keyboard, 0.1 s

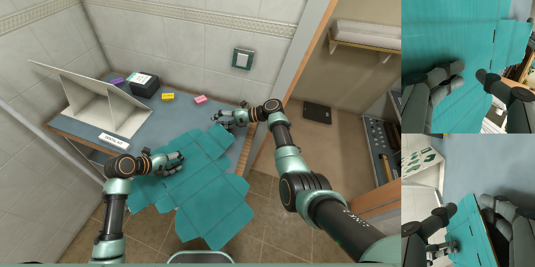R 71 585 523, -86 47 21, 49 87 8, 30, tips 0 -24 145, 12 23 146, -12 24 147. L -81 617 336, 63 66 42, 55 -75 35, 15, tips 0 19 146, 12 -13 145, -12 -12 145. Base. Head 0 52. Camera 657, 0 79 61, 100 0 0

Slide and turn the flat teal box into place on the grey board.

R> f1 s7 i1 x1 L> z6 index 0 -1 1
